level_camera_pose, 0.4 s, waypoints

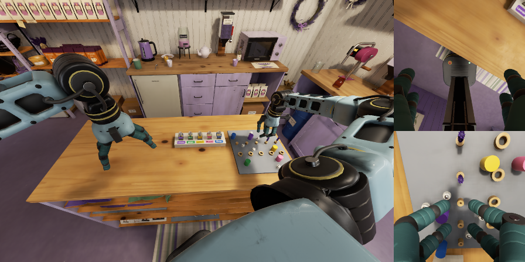R 367 535 489, -1 100 -1, 4 -1 -100, 22, tips 19 -19 131, 19 19 131, -19 19 131, -19 -19 131. L -200 324 225, 0 100 0, 84 0 54, 112, tips 19 66 131, 19 -66 131, -19 -66 131, -19 66 131. Head -33 47. Camera 637, 0 73 68, 100 0 0
R592634372499600499504499400022t500500500i500500500m500500500r500500500 L450581306500600500584500554112t500500500i500500500m500500500r500500500 E500500

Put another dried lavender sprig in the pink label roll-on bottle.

R599636372500600500504500400022r500500499 L450581306500600500584500555112
